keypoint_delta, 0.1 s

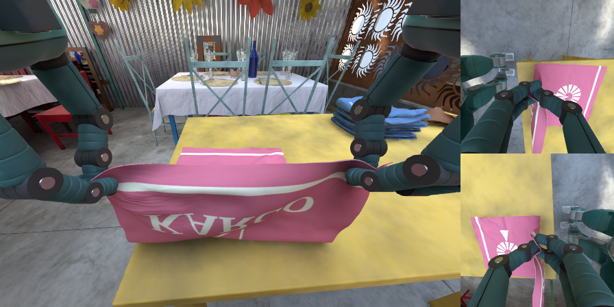R 126 90 103, -1 99 13, 1 13 -99, 0, tips 0 -6 145, 12 4 147, -12 1 147. L -122 95 99, 0 99 12, 0 -12 99, 0, tips 0 1 145, 12 -1 147, -12 -4 147. Base. Head 0 35. Camera 1058, 0 57 82, 100 0 0

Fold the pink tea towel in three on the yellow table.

R501507497500500496500500496t500525484i500479489m500480488 L500507497500500496500500496t500475484i500520489m500520489 B500500500 E500499
